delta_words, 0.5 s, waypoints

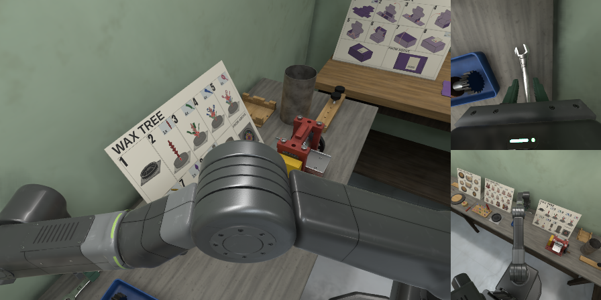R -330 595 255, 0 100 0, -82 0 57, 30. Camera 626, -3 69 72, 100 5 0

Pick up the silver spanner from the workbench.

R right 1 down 19
